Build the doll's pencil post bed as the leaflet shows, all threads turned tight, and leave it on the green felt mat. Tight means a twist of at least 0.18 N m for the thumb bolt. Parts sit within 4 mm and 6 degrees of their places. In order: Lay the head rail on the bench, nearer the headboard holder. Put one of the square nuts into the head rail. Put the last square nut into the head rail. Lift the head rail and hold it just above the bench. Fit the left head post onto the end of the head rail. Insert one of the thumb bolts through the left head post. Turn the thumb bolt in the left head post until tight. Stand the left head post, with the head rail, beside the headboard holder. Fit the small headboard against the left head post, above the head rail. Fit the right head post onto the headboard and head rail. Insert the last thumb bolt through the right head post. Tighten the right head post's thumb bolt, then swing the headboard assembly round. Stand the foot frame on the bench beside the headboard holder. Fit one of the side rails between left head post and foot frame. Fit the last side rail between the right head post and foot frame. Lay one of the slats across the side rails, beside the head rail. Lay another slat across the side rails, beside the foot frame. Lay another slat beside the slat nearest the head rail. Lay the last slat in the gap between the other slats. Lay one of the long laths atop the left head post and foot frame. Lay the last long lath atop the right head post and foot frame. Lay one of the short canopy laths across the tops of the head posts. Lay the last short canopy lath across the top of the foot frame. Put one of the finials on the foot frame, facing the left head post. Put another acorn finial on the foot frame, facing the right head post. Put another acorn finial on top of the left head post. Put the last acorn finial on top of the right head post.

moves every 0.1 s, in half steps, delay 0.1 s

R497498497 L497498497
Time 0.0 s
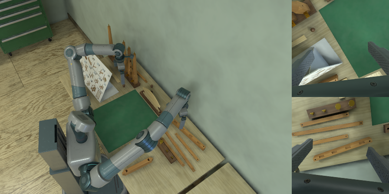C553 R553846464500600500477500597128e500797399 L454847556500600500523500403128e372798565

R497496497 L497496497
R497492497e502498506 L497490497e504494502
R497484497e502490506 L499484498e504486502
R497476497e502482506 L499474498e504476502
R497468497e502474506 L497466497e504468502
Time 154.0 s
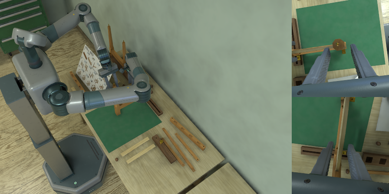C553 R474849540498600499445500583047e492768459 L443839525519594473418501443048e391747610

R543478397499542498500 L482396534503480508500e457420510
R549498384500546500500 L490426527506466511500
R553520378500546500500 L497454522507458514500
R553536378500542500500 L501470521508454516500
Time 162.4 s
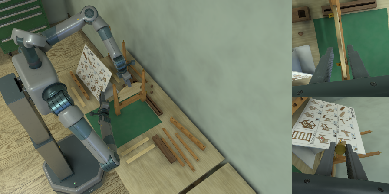C553 R417869534482510598539409517025e448839388 L468847537516598511557500418033e409732582

R520514510520548504500
R523522500516550503500 L498498501
R525530492513552502500
R523536481509552501500
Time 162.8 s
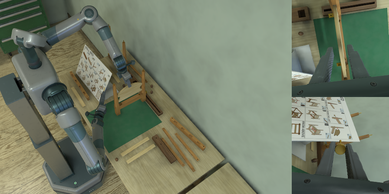C553 R420871535508499600542410495025e427851386 L468847537516598511557500418033e409732582

R520542472506552498500
R516546465501552497500
R513548458499552498500
R508550449497552497500
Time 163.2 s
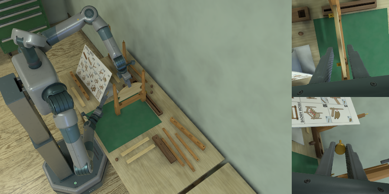C553 R424878531536495593538410481025e408857386 L468847537516598511557500418033e410732582

R503552440494552496500
R496552434492550494500
R491552429490550495500
R487552424488550496500
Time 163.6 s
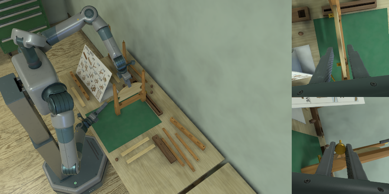C553 R425887521561497579530408474025e388860387 L468847537516598511557500418033e410732582

R490550427488548496500
R502542444488542496500
R517532469490532497500
R525518493
